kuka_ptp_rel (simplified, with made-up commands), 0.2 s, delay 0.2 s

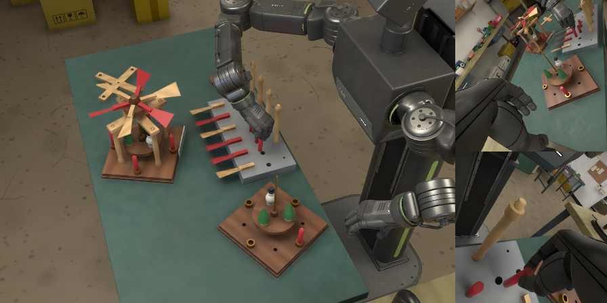R joints 80 48 -85 120 114 -71 -60, 347 -81 111, 0 0 -100, -60 80 0, 2, tips 12 28 105, 13 49 106, 6 37 55, -8 34 50, -18 33 45. L joints 64 123 -50 129 134 -64 -38, 294 371 265, 0 0 -100, -71 70 0, 36, tips 12 -15 104, 18 -63 105, 3 -64 105, -10 -64 102, -23 -66 92. Torso joints 665. Base. Camera 764 866 1233, -21 -62 -75, -94 33 -1

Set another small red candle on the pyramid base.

R: PTP_REL {A1 2.84, A2 -6.90, A3 -2.43, A4 -8.74, A5 1.57, A6 1.42, A7 -0.19}
R: GRIP(0.0)
L: PTP_REL {A1 0.11, A2 0.14, A3 -0.06, A4 0.09, A5 0.06, A6 0.00, A7 -0.06}
L: GRIP(35.9)
